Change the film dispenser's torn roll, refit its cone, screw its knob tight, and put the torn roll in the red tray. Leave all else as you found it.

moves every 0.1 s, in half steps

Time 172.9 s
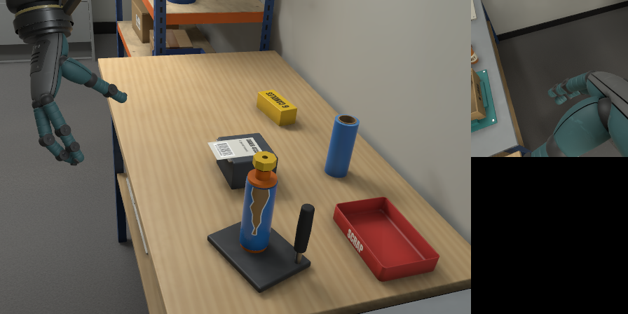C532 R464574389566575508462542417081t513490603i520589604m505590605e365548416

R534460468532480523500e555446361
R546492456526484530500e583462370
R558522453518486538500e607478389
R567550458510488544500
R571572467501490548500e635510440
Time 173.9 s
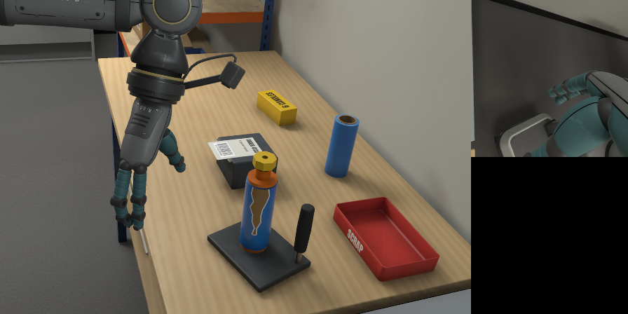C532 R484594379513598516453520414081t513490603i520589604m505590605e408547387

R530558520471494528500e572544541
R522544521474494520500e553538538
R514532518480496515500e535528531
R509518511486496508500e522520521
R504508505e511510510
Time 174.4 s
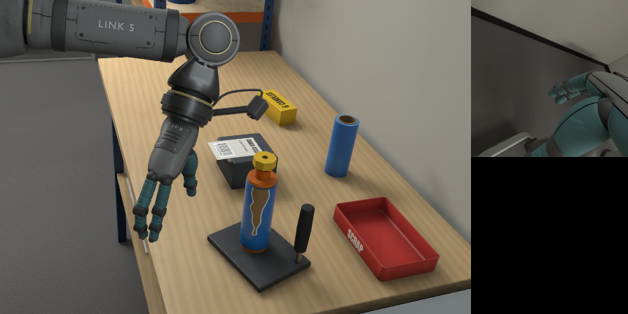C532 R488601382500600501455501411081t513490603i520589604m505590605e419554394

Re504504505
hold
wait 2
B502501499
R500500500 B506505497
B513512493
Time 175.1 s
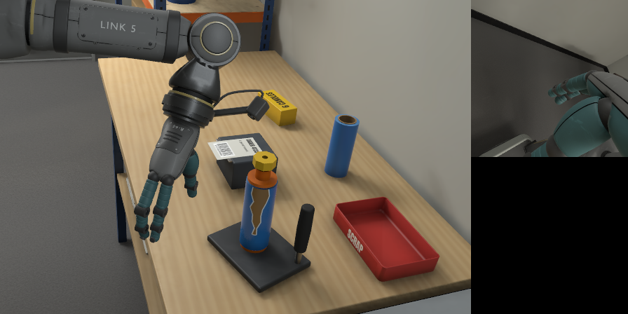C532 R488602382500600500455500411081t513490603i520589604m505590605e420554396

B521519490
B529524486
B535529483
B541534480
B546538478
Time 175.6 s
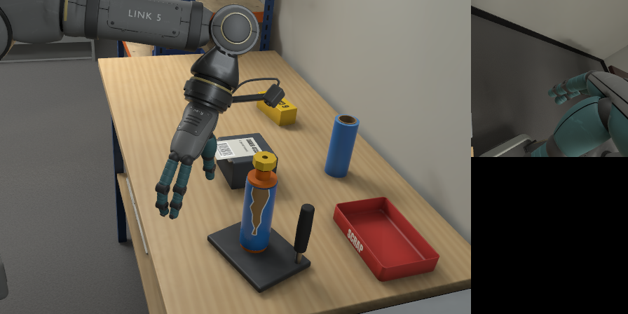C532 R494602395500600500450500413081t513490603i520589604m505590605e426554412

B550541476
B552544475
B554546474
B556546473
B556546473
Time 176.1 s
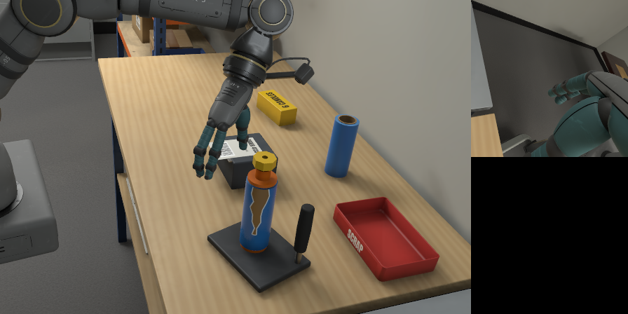C532 R505602418500600500443500418081t513490603i520589604m505590605e440554441

B555545474
B552543475
B548540476
R501500497 B544537478
B539533481
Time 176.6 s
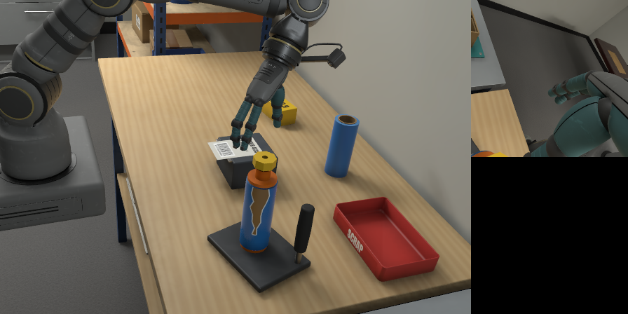C532 R519602438500600500436500423081t513490603i520589604m505590605e455554466

B533528484
B526522487
B519516491
B512510495
hold
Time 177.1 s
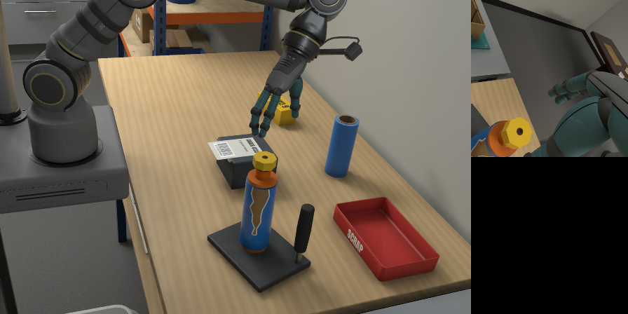C532 R526602448500600500433500426081t513490603i520589604m505590605e464554478

hold
hold
hold
hold
R500504500500506500500t500503501i500494501m500497500
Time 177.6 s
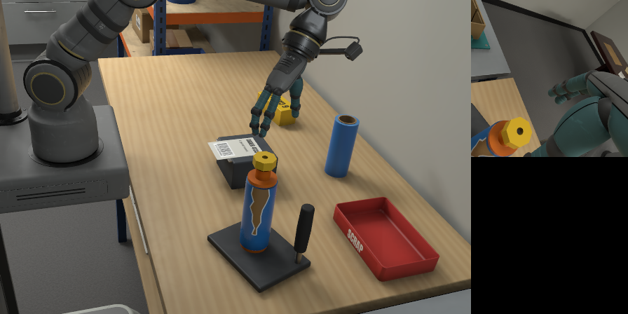C532 R526602447500600500433500426081t513490603i520589604m505590605e464554479

R497510497500514500500t500508501i500488501m500491500
R494518496500524500500t500511501i500487501m500488500
R494524496500532500500t500512500i500495500m500488500
R492528497500538500500t500504500i500496500m500495500
R492532497500542500500t500504500m500496500
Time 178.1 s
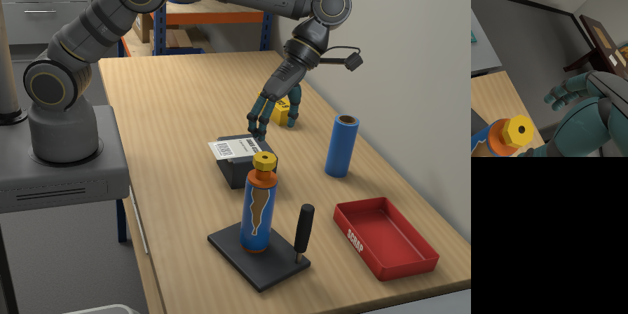C532 R525605447500600500421500438062t513502604i520577606m505576605e466557478

R491532495500544500500t500509500i500494500m500495500
R491532495500544500500t500502500i500499500m500498500
R489530496501542502500t500510500i500496500m500495500
R491530495500540500500t500500499i500499500m500498500
R492534497500532500500t500506500i500497500m500497500
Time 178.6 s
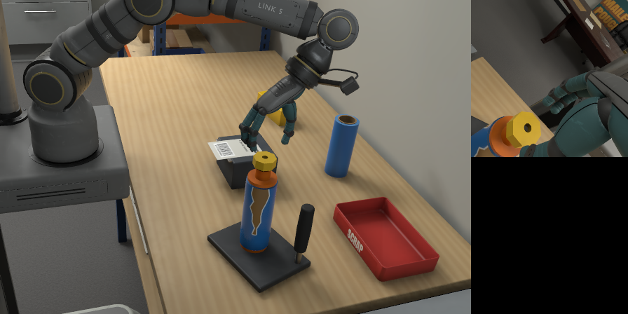C532 R523612446500600500407500464049t513510605i520571606m505571605e470561475

R495538498500526500500t500497500i501500500m500501500
R496540500m500501500
R497536499t500502500i500498500m500497500
R499524498t500505500i500495500m500495500
Rt500505500m500495500
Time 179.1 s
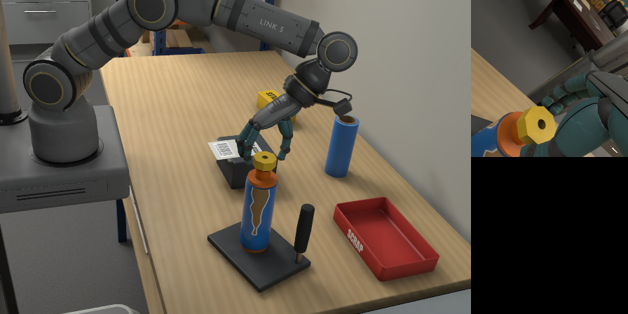C532 R522619446500600500403500475046t513510605i520569606m505569605e472563474

Rt500504500i500495500m500495500
Rt500504500i500495500m500495500
Rt500504500i500495500m500495500
Rt500504500i500494500m500495500
Rt500507499i499496499m500496499
Rt502523494i499488497m500489496
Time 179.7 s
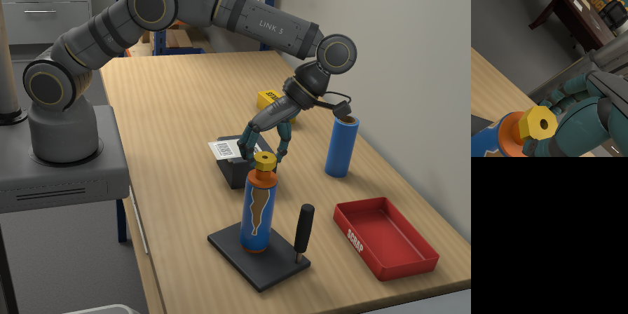C532 R522620446500600500403500475034t513516605i520562605m505563605e472563474

R503500501500498500500t504537486i498481495m499483493
R503500501500492500500t504540483i498479494m499481492
R500500500500484500500t504541482i497477493m499479492
R500500500500474500500
R500500500500464500500
R500500500500454500500
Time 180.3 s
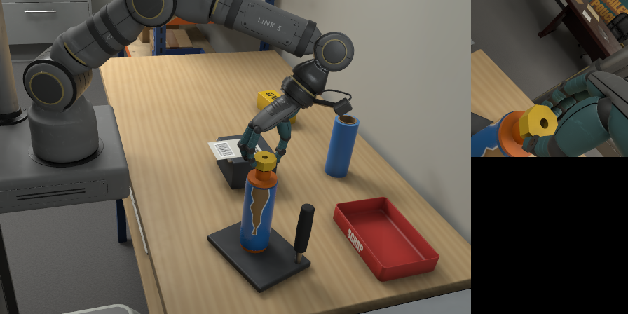C532 R522620446500600500407500464032t515517605i519562605m504561605e470561476

R502500499500442500500
R502500499500430500500
R504500498500426500500t496540481i500476492
R504500498500432500500
R506500498500440500500
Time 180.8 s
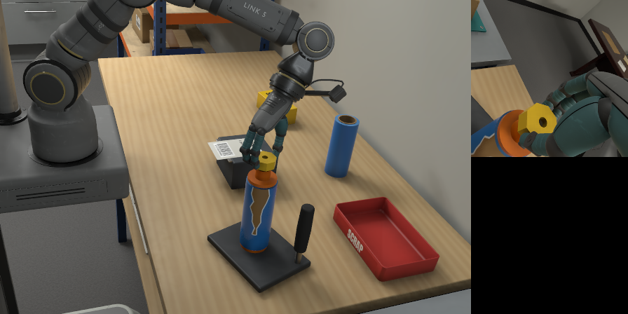C532 R522620446500600500431500428032t519517604i519563605m504560605e463554479

R504500498500446500500t495540481
R503500501500448500500
R503500501500450500500t502540482i497478494
R501500502500436500500t503521494i497489498m500489497
R500500500500408500500t504499500i499501500m500499500
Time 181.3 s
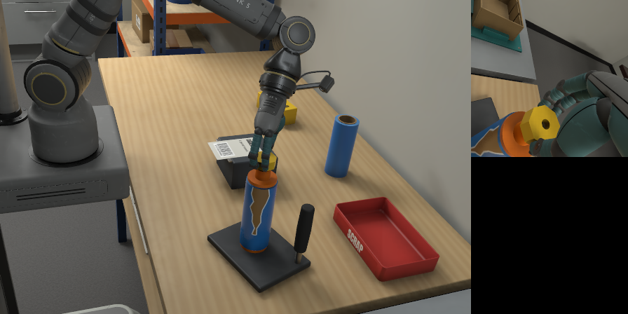C532 R522620445500600500462500407031t507518604i522561605m505562605e456549480

R498500501500380500500t504498500i499502500m500501500
R501500502500362500500t503498500i500502500
R501500502500358500500t501500500
R501500502500362500500t501511499i499495499m501495499
R499500503500372500500t502525495i498488498m500489497
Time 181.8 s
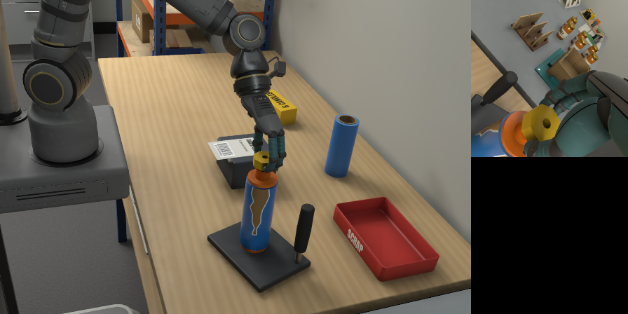C532 R522620446499600501549501413036t512515604i521564605m505564605e437541480

R501498502499388498500t504537486i497481495m500482493
R503498501499402498500t503531489i497483496m500484494
R504498498499414498500t503529490m500483494
R504498500497416499500i498482496
R504498500497416499500t503528490i498484496m501485495
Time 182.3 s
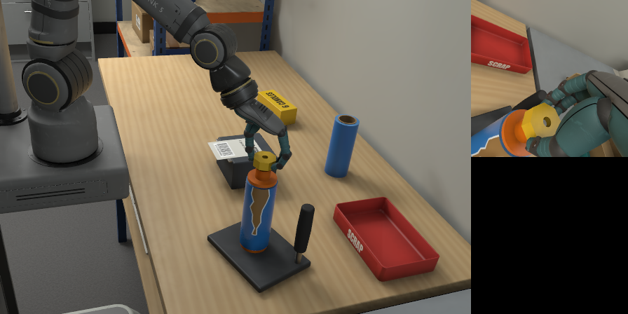C532 R522620446499600500594501465032t512518604i520563605m504563605e431540479

R504498500499414498500t501520494i499489498m501489497
R504498500501406497500t500512497i499493499m501493498
R503498503501388497500t500508498i499495499m501496499
R503498503501372497500t500507499i499496500
R503498503501360497500t500509499m501495499e580534437
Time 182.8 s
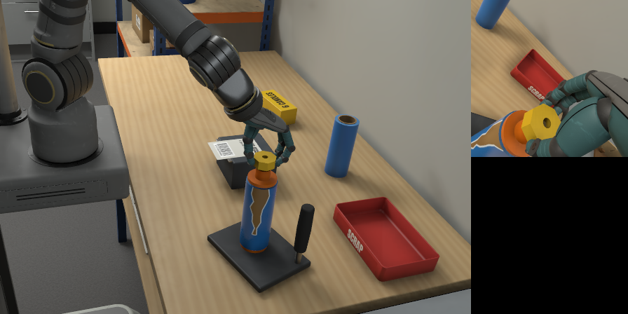C532 R522620445499600500594501533034t511516604i520563605m505563605e439542474

R503498503501356497500t501513497i499494499m500493498
R503498501502354499500t502521495i499491498m500491497
R501500502502354499500t503525493i499490498m500490497
R501500502500354500500t502526493i499490498
R501498502500360500500
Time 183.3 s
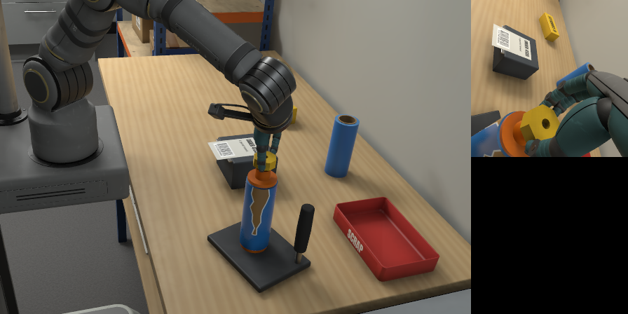C532 R522620445500600500522500597033t511516604i520561605m505562605e456553461

R501498502500372500500t502524494i499491498
R501500502501394502500t501515497i499494499m500494499
R499500503499424503500t500502500i500499500m500499500
R499500503498452501500t500499500i500501500m500501500
R499500503498476501500t500499500i500501500m500501500
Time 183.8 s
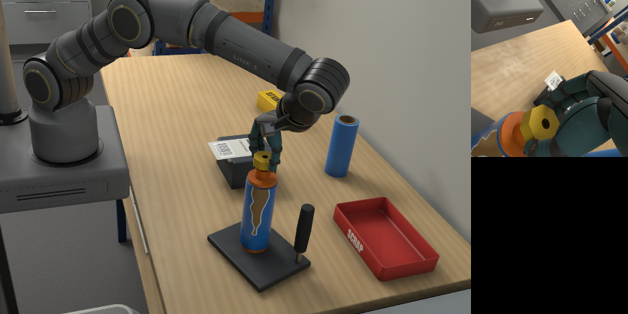C532 R522620445500600500455500589036t511514605i521562605m505562605e467564458

Rt500499500i500502500m500502500
Rt500498500i500503500m500503500
Rt500494500i500507500m500507500
Rm500505500
Rt501497500i499504500
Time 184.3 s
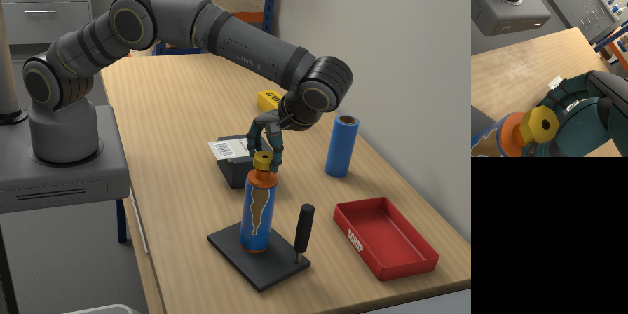C532 R522620446500600500451500587047t511509605i521568605m505568605e468565458

hold
R500498500500506500500
R500496500500516500500
R500496500500540500500
R500498500500568500500
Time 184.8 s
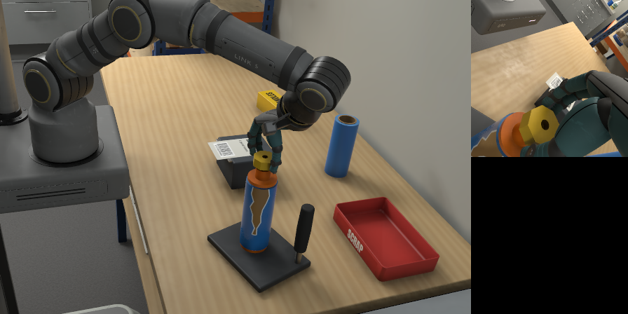C532 R522620446500600500458500591048t512509605i520570605m505569605e467564458

R500498500500598500500
R500498500500624500500
R500498500500638500500
R500498500500646500500
R500498500500648500500
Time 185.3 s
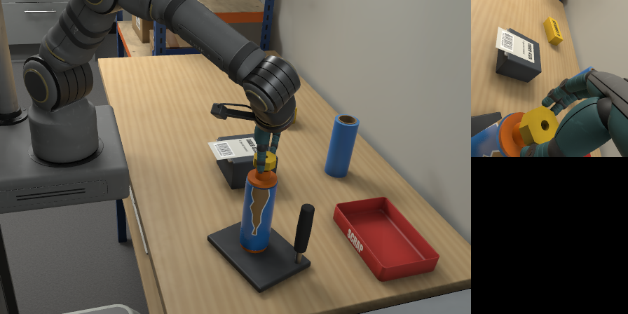C532 R522619446500600500538500593048t512509605i520570605m505569605e453551462

R500498500499650498500
R500500500499650498500
R500500500499648498500
R499500498500632500500
R500500500499610498500
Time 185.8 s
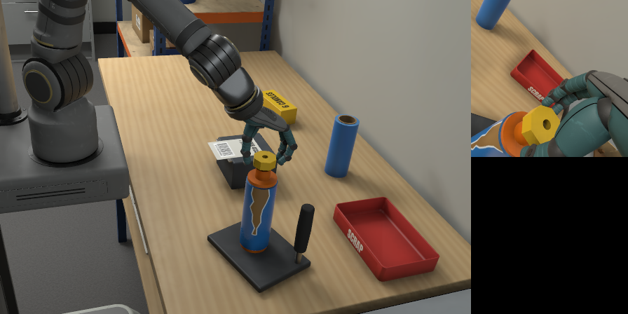C532 R522620446499600500599501515048t512509605i520570605m505569605e435541475

R502498499499594498500
R504498500499586498500
R504498500499582498500
R505498502499582498500
R504498500499582498500
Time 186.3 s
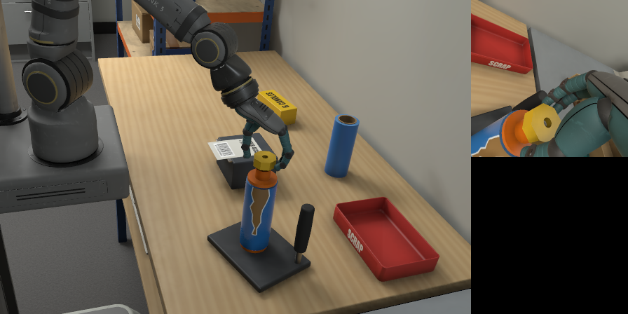C532 R522620446499600500589501455048t512509605i520570605m505569605e431540479

R504498498499594498500
R503498497499614498500
R505496496497632497500
R505496496495644498500
R503498497495650498500
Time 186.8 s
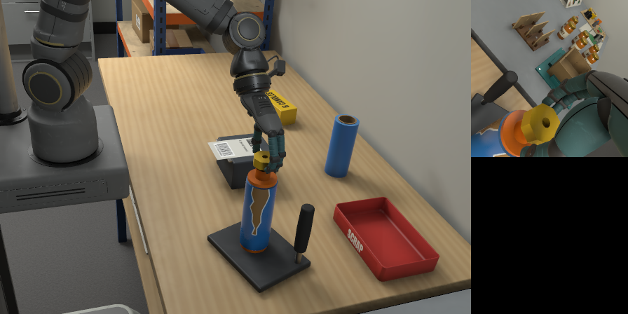C532 R522619446500600501531501405048t512509605i520570605m505569605e440542480

R502500499497650499500
R500500500498650501500
R498500501500650500500
R499500503499640503500
R498500501499626503500
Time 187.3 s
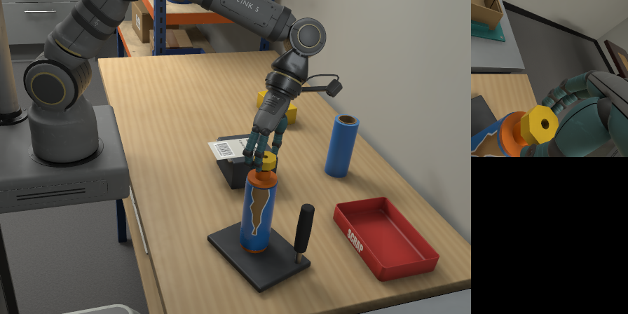C532 R522619446501600500433501426048t512509605i520570605m505569605e462553479

R500500500501598502500t500505500i500495500m500495500
R500500500500570500500
R500498500500536500500t500505500i500495500m500495500
R500498500500508500500t500505500i500495500m500495500
R500498500500474500500t500504500i500495500
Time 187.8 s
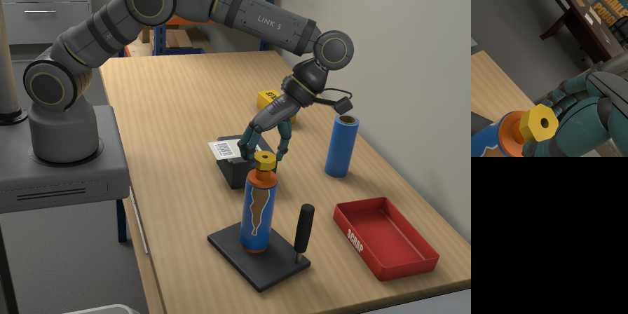C532 R522619446500600500407500464038t512513605i520564606m505564606e471561476

R500500500500442500500t501500500i500499500m500499500e469468509
R500500500500410500500t501515497i499493499m500493498
R502500499500382500500t503531490i499485496m500486494
R502498499500364500500t503535487i498482495m500483493
R502498499500354500500t502526492i499486497m500487496
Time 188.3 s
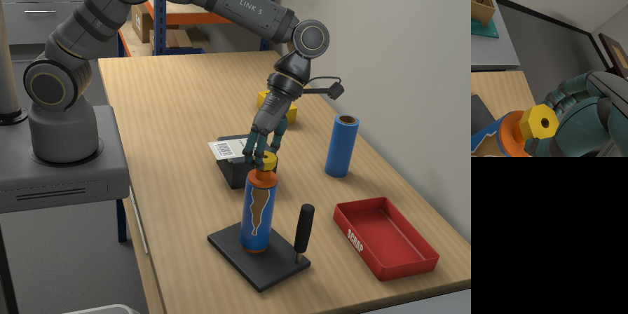C532 R522620446500600500444500417032t512517604i520562605m505561605e460551479

R502498499500352500500t503524493i499487497m500488496
R503498501500352500500t503523493i499488497m500489496
R503498501500352500500t503519495i499491498m500491497
R503500501500354500500t502513497i499494499m501494498
R502500504500364500500t502507498i499496499m501497499
